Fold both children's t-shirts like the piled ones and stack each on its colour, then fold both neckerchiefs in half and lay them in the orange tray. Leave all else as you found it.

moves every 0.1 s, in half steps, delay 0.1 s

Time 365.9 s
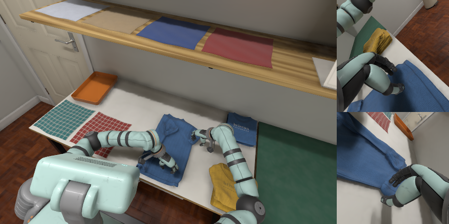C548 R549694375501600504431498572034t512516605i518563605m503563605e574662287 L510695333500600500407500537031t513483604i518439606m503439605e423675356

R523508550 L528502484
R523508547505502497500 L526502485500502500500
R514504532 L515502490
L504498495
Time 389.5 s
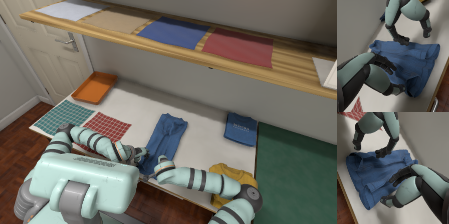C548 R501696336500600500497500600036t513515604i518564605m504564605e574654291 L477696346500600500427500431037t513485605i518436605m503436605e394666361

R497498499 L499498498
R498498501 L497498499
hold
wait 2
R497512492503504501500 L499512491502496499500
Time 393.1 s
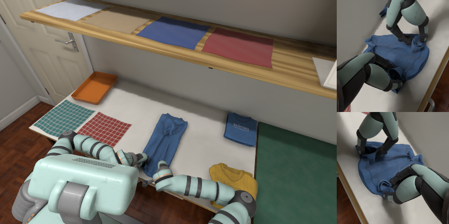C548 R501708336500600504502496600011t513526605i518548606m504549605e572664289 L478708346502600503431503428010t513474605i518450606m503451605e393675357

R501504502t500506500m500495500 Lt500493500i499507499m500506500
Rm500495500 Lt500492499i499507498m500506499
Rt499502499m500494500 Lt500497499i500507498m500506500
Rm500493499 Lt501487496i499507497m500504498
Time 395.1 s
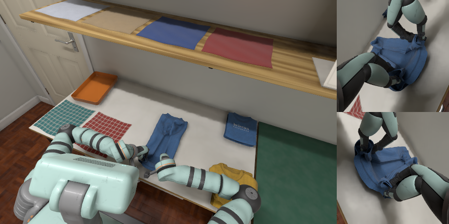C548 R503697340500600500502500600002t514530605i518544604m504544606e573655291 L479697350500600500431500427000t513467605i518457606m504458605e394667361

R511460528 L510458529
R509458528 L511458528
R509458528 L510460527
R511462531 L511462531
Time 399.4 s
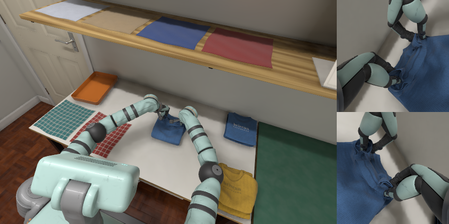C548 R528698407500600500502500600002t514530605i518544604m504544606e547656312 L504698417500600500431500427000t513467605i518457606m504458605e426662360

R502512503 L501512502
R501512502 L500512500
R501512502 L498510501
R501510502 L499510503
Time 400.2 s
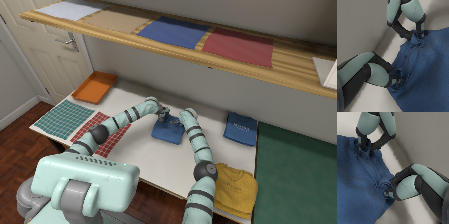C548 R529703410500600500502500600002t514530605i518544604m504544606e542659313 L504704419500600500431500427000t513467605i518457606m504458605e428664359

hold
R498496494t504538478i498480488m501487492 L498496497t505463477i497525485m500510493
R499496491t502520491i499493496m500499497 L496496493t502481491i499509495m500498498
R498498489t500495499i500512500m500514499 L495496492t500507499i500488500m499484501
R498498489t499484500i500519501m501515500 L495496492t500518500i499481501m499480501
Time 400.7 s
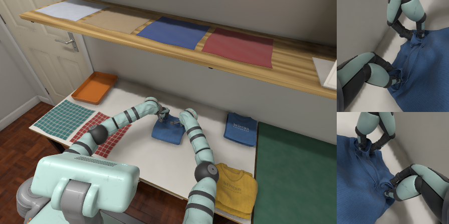C548 R529703409500600500502500600004t513531604i518547604m503549605e544659313 L504704419500600500431500427000t513466604i518454605m504453604e427665359

R499496491t499480500i500520501m501518500 L496496493t500522500i499479499m499482500
R501496490t499486500i500516500m501510500 L496496493t500515500i499487499m500490500
R498496489t500495500i500506500m500504500 L495496492t500506500i500495499m500496500
R498494489i500499500 L495496492t500501500
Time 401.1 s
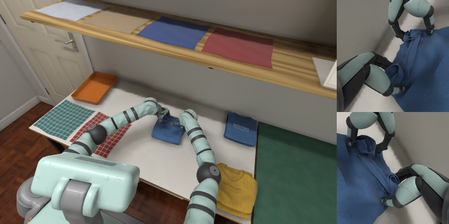C548 R529703408500600500502500600040t512514604i518568605m504565605e546659312 L503703418500600500431500427038t513486604i517435605m503436605e425666359

R498494489t500501500i500496500 L495496492i500501500
R499496491 L495494492
R499496491 L496494493
R499494491 L496494493
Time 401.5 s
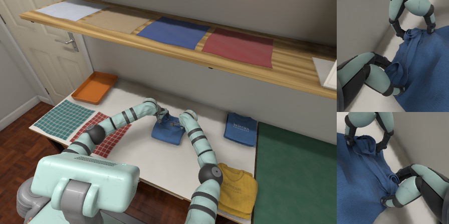C548 R529703407500600500502500600037t512515604i518565605m503564605e547660311 L502703417500600500431500427037t513486604i517436605m503436605e424666360

R498486489 L495486492
R495476489 L496476491
R496470491 L496472491
R498470489 L496472491
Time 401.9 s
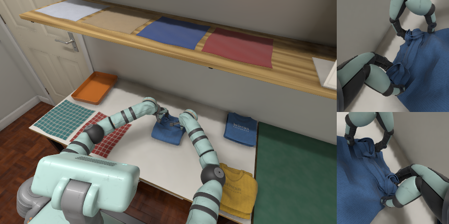C548 R529700405501600500502500600037t512515604i518564605m503564605e549659310 L501700415500600501431500427037t513486604i517436605m503436605e422665360

R498472489 L496472491
R496474491 L497474492
R498482494 L498482494
hold
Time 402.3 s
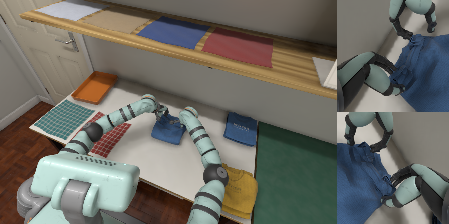C548 R528695404501600500502500600037t512515604i518564605m503564605e551656310 L501695414500600500431500427037t513486604i517436605m503436605e421663361

hold
R498498497
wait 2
R498498494512502500500 L499498496509500492500
R496498493523502499500 L500500493516500485500
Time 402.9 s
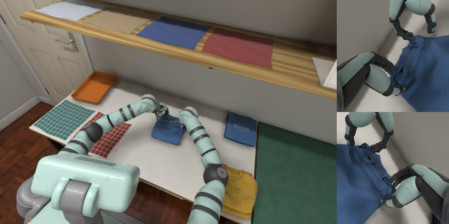C548 R528695404500600500502500600037t512515604i518564605m503564605e551656310 L501695414500600500431500427037t513486604i517436605m503436605e421663361

R495498492526500500500 L501500490518500481500
R495500492527498501500 L499500491520500480500
R495500492526500500500 L502500492518502481500
R496500493526500500500e517522482 L502500492518502484500
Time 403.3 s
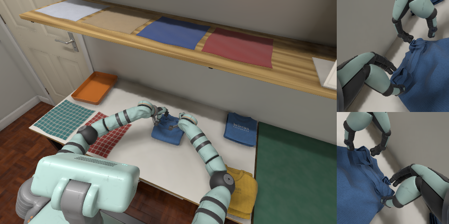C548 R527695403501598519503481598037t512515604i518564605m503564605e558662304 L502696413513598514433519429037t513486604i517436605m503436605e413670360

R498504497519498500500 L499504496515500486500
R500508500512500500500 L500508500509500492500
R501510502510500501500 L499512503506500494500
R502510503510500501500 L501510504506500494500
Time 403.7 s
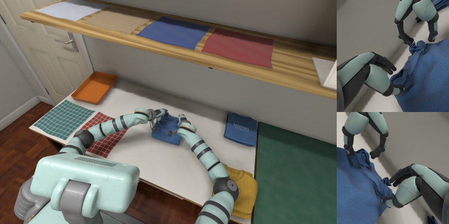C548 R527697404501594534502466594037t512515604i518564605m503564605e561667300 L502697414523594525435534432037t513486604i517436605m503436605e409676358

R504506507507500500500 L503504508506500494500
R506500513504500499500 L506500513
R505496516504500499500 L507498514503500498500
R507496514 L507496514503500498500
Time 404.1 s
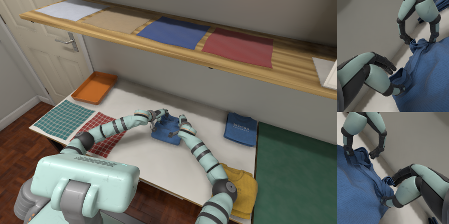C548 R528698406501592538502462592037t512515604i518564605m503564605e560668300 L503699416526592528436538433037t513486604i517436605m503436605e409677358

R507498514503500501500 L505496516503500498500
R507498514504500499500 L505498516503500498500
R507496514 L507498514
R507496514504500499500 L507496514503500498500
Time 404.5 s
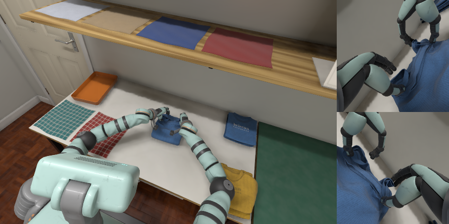C548 R530698411501591541502459591037t512515604i518564605m503564605e557668303 L505699420528591530437541434037t513486604i517436605m503436605e413676358

R507498514 L505498516
R506500513504500499500 L504500514502500496500
R505500511504500499500 L506500513502500496500
R505500511 L506500513503500498500
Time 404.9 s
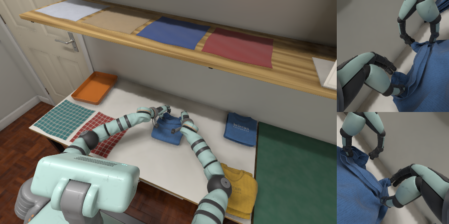C548 R532699414501590544502456590037t512515604i518564605m503564605e555668304 L507700424530590531438543435037t513486604i517436605m503436605e415675358

R506500513504500499500 L506498513503500498500
R506502513 L503500512503500498500
R506502513503500501500 L503500512503498498500
R505500511504502499500 L506500513503498498500
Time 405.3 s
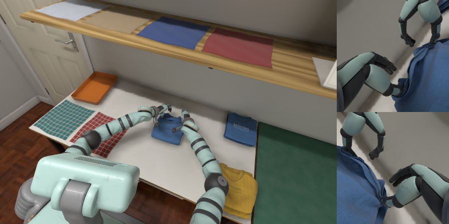C548 R533700418501589545502455589037t512515604i518564605m503564605e553668305 L508700428531589533438545436037t513486604i517436605m503436605e417675358

R505500511504502499500 L505502511
R504502509 L504500509501500497500
R504500507503500501500 L505500508502500496500
R504500507 L503502508
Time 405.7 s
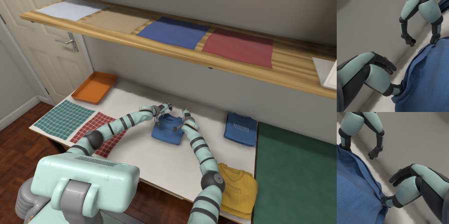C548 R534701421501588547503453588037t512515604i518564605m503564605e550667307 L509701431532588534440547436037t513486604i517436605m503436605e421674358

R504502509502500499500 L503502508502500499500
R504502509503500498500 L504502509502500499500
R503502508 L504502509503500498500
R503502505503500501500 L503500505
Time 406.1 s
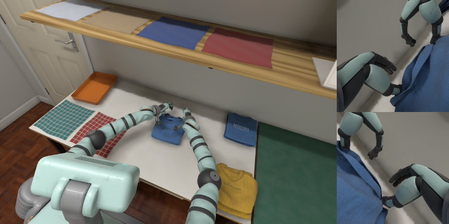C548 R536702424502587549502451587037t512515604i518564605m503564605e546667309 L510702434534587535440549436037t513486604i517436605m503436605e424673357

L501498502
hold
R498496494
hold
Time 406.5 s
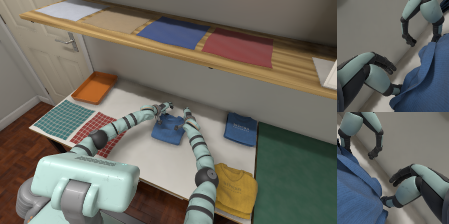C548 R536702426501587550502450587037t512515604i518564605m503564605e544666310 L511703436534587536441550437037t513486604i517436605m503436605e426672357

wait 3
R497496492 L497496492
R496496491
L497496492
hold
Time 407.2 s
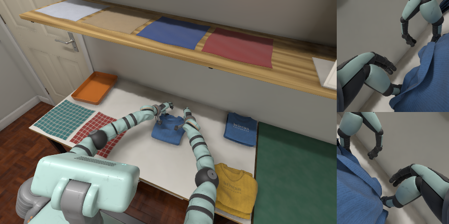C548 R536702425501587550502450587037t512515604i518564605m503564605e545667310 L511703435534587536441550437037t513486604i517436605m503436605e426672357

hold
hold
R498486494497500499500 L499486496498500501500
R499476496496500501500 L501478497498500504500
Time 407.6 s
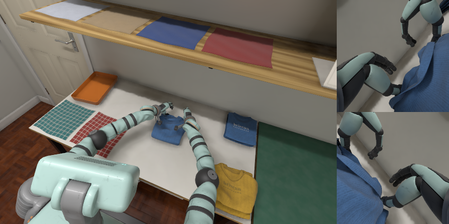C548 R536702425501587550502450587037t512515604i518564605m503564605e545667310 L511703435534587536440550437037t513486604i517436605m503436605e425672357

R499474496496500501500 L501474497496500505500
R502474496494500499500 L501474497495500503500
R502474496493500500500 L499476498495500503500
R502474492493498500500 L501476497496500505500
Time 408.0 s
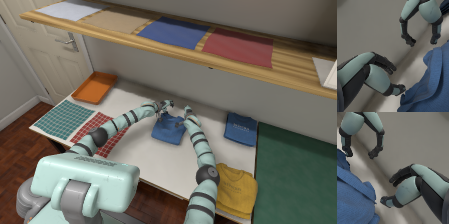C548 R537697426502589546502454589037t512515604i518564605m503564605e545663311 L512698436532589533439546435037t513486604i517436605m503436605e427669358

R507474478493492500500e518478495 L500478486494498506500
R514472462490484499500 L500478474494496506500
R515470454487480499500 L501478468494496506500
R515472454487478499500 L501480468494496506500e496490505
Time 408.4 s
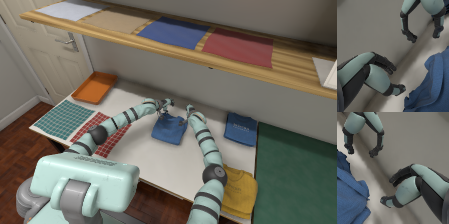C548 R540692420498592538493462592037t512515604i518564605m503564605e553657308 L512694432526592529438540432037t513486604i517436605m503436605e426666359

R515472457488478500500 L499480469494496506500
R515474457488478500500 L499482469492496505500
R510480457489478498500 L500490471493496504500
R506486458488476496500 L499498472497496502500
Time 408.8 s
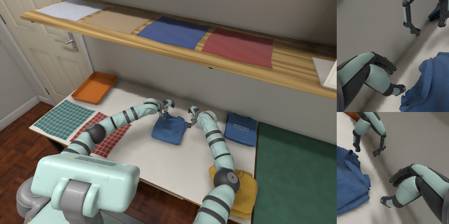C548 R543687412494595530479469593037t512515604i518564605m503564605e559655304 L512691427522594526439534428037t513486604i517436605m503436605e424664360

R504490459488476496500 L496502472
R503492460488478496500 L496502472498498501500
R503490460490478495500 L497500473498496501500
R504490462491478497500 L497500473498496501500
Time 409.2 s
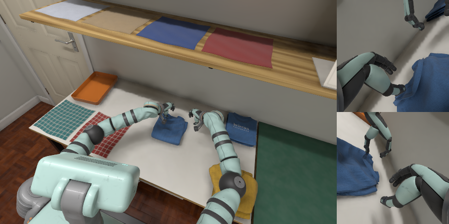C548 R544686403493598521462478590037t512515604i518564605m503564605e563654301 L512692421521595525441533426037t513486604i517436605m503436605e422666360

R504490462489478498500 L499502472498496501500
R504492462488480496500 L498502475
R501492476493488497500 L496500483498498501500
hold
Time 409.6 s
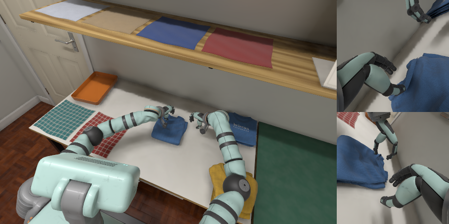C548 R545685395493599512448486584037t512515604i518564605m503564605e566653299 L511693416519595525442532425037t513486604i517436605m503436605e421668360

hold
L499496498
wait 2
R497498499 L499496498
R498498501 L500498500
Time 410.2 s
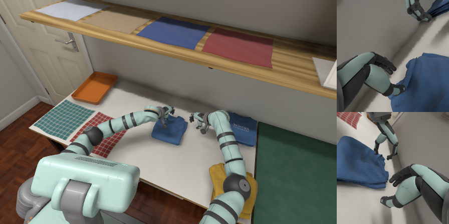C548 R545685395493599512447486584037t512515604i518564605m503564605e566653299 L511693416519595525443531424037t513486604i517436605m503436605e421669360

hold
hold
hold
L499508498502498499500
L501520497503496498500
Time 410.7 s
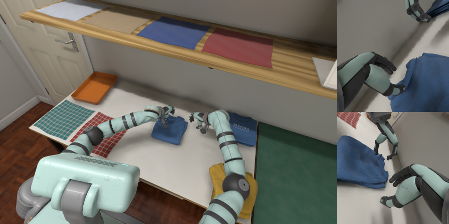C548 R545685395493599512447486584037t512515604i518564605m503564605e566653299 L512693416519595525443531424037t513486604i517436605m503436605e421669360

L501526497503494498500
L502524499503494498500
L502516499503496498500
L500508500503498498500
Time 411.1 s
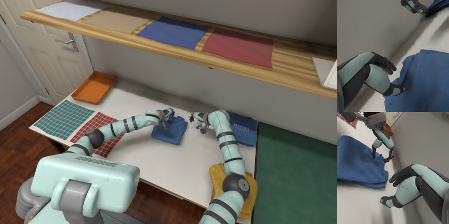C548 R545685395493599512447486584037t512515604i518564605m503564605e566653299 L512699416519594528446534423037t513486604i517436605m503436605e422672358

L500504500503500498500
L500504500503500498500
L498506501
L499504503502500499500
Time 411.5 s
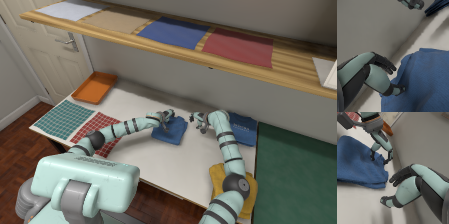C548 R545685395493599512447486584037t512515604i518564605m503564605e566653299 L513701417521593530447536423037t513486604i517436605m503436605e422674357

L503500508503500498500
L503498512505500497500
L504498514505500497500
L504496514503500498500
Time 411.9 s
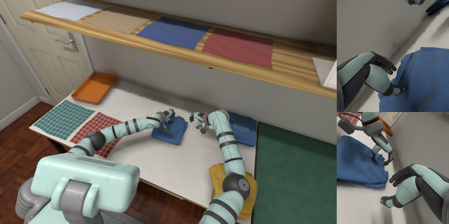C548 R545685395493599512447486584037t512515604i518564605m503564605e566653299 L514702419522592532448539424037t513486604i517436605m503436605e423674357

L505496516503500498500
L505496516505500497500
L504496514505500497500
L504496514503500498500
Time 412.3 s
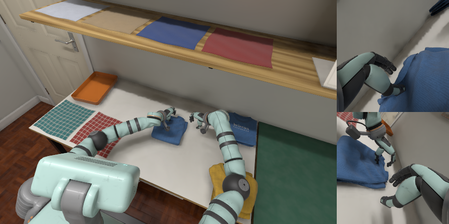C548 R545685395493599512447486584037t512515604i518564605m503564605e566653299 L515702423524591535448542425037t513486604i517436605m503436605e426673357

L504498514503500498500
L504498514503500498500
L504498514503500498500
L505500511503500498500
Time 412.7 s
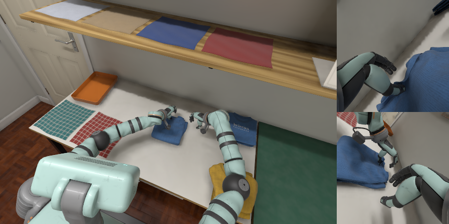C548 R545685395493599512447486584037t512515604i518564605m503564605e566653299 L517702427525590537449544426037t513486604i517436605m503436605e429672356

L503500512503500498500
L503498515503500498500
L504498514503500498500
L505500511503500498500
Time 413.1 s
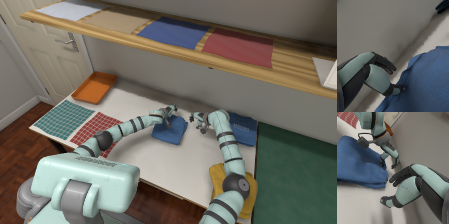C548 R545685395493599512447486584037t512515604i518564605m503564605e566653299 L519703431527588539450547428037t513486604i517436605m503436605e434670355

L501498504
hold
hold
hold
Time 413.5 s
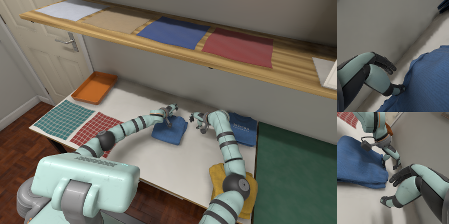C548 R545685395493599512447486584037t512515604i518564605m503564605e566653299 L519703433527588540450548428037t513486604i517436605m503436605e435670355

hold
L497496495
hold
L495496496
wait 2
L498486497
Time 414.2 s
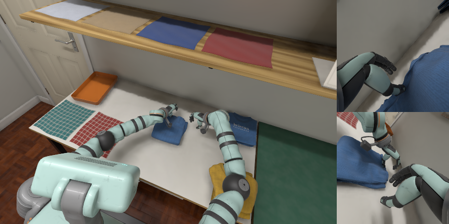C548 R545685395493599512447486584037t512515604i518564605m503564605e566653299 L519703433527588540450548428037t513486604i517436605m503436605e435670355

L498474497498500501500
L498470497497500502500
L499472498
L497472499498500501500
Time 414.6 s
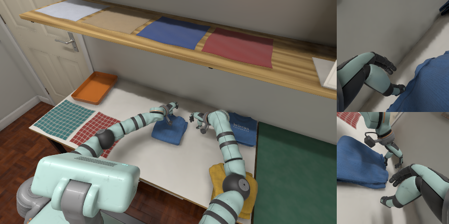C548 R545685395493599512447486584037t512515604i518564605m503564605e566653299 L519699433526588539449547428037t513486604i517436605m503436605e435668355

L493472497497500502500
L471472493492510505500e470480517
L448470486489522509500e437480527
L436470482488526510500
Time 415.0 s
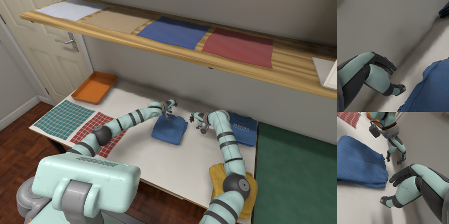C548 R545685395492599512447486584037t512515604i518564605m503564605e566653299 L516693432525591534444542428037t513486604i517436605m503436605e432664358

L433470482486528512500
L435470481487528513500
L436470479489528512500
L438476478490532511500
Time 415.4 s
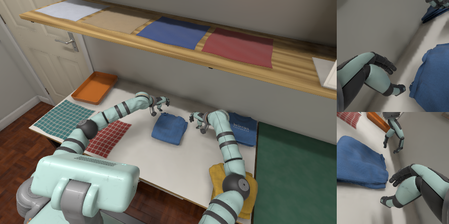C548 R545685395493599512447486584037t512515604i518564605m503564605e566653299 L500687428522596519425529440037t513486604i517436605m503436605e413659363

L435484478493534512500
L434488476493534512500
L434488476493534512500
L435488478493534512500
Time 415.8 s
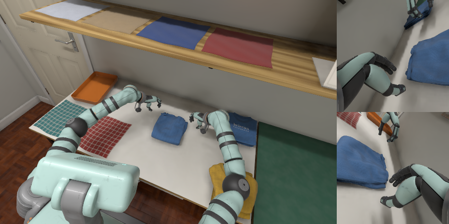C548 R545685395493599512447486584037t512515604i518564605m503564605e566653299 L487685424518598511412521458037t513486604i517436605m503436605e405658363

L437488477493534512500
L437488477494534513500
L440490477496532512500
L461492485495520508500
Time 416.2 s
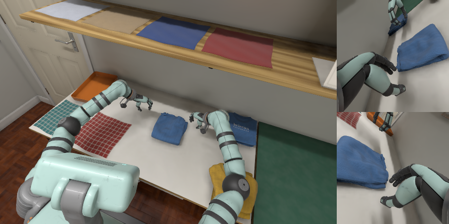C548 R545685396493599512447486584037t512515604i518564605m503564605e566653299 L473683419511599503402511481037t513486604i517436605m503436605e397657363

L487496494497508502500
hold
hold
L499496496
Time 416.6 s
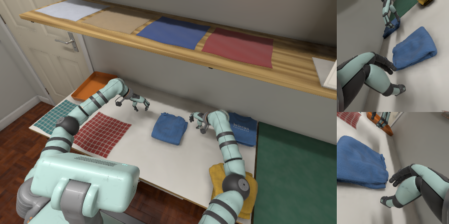C548 R545685396493599512447486584037t512515604i518564605m503564605e566653299 L470683418509600501401509487037t513486604i517436605m503435605e396656363

hold
B504500500
B514500500
B527499500
B537499500
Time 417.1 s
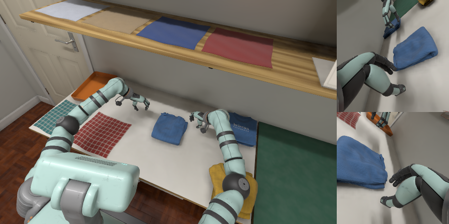C548 R546684397493599512447486584037t512515604i518564605m503564605e567653302 L471681419509600502401509487037t513486604i517436605m503435605e397656365

B541499500
B540499499
B532499500
B520500500
